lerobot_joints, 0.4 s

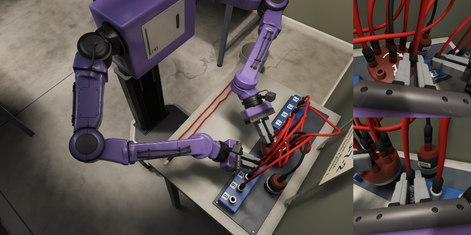R joints 67 50 91 102 8 26 57, 632 -99 88, 76 50 -42, 55 -84 0, 14. L joints 83 30 78 103 -5 60 72, 617 -11 128, 83 -34 -43, -38 -93 0, 14. Torso joints 781. Base. Camera 645 -455 867, -37 34 -86, 73 69 -4
{"right_j1.pos": 66.5, "right_j2.pos": 49.9, "right_j3.pos": 90.9, "right_j4.pos": 102.1, "right_j5.pos": 8.3, "right_j6.pos": 26.5, "right_j7.pos": 56.7, "right_grip.pos": 15, "left_j1.pos": 82.6, "left_j2.pos": 29.8, "left_j3.pos": 77.5, "left_j4.pos": 103.3, "left_j5.pos": -4.6, "left_j6.pos": 59.7, "left_j7.pos": 72.0, "left_grip.pos": 15, "t1.pos": 781.0, "forward.pos": 0.0, "left.pos": 0.0, "turn_left.pos": 0.0}

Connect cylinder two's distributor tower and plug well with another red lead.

{"right_j1.pos": 66.6, "right_j2.pos": 50.0, "right_j3.pos": 90.9, "right_j4.pos": 102.2, "right_j5.pos": 8.4, "right_j6.pos": 26.6, "right_j7.pos": 56.7, "right_grip.pos": 26, "left_j1.pos": 82.7, "left_j2.pos": 29.9, "left_j3.pos": 77.5, "left_j4.pos": 103.4, "left_j5.pos": -4.5, "left_j6.pos": 59.8, "left_j7.pos": 71.9, "left_grip.pos": 26, "t1.pos": 781.4, "forward.pos": 0.0, "left.pos": 0.0, "turn_left.pos": 0.0}
